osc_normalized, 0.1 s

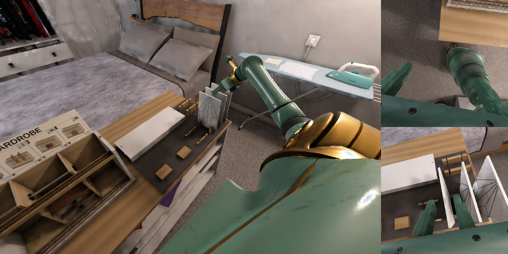R 475 -589 1077, 64 7 -76, 12 -99 0, 32. L 279 320 1133, 0 0 -100, 0 -100 0, 110. Base. Head -43 46. Camera 93 -55 1482, 51 -47 -72, -68 -73 0

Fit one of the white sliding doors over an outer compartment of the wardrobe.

[0.009, 0.005, -0.042, 0.000, 0.000, 0.000, 0.42, 0.000, 0.000, 0.000, 0.000, 0.000, 0.000, -1.00, 0.000, 0.000, 0.000, 0.000, 0.000]
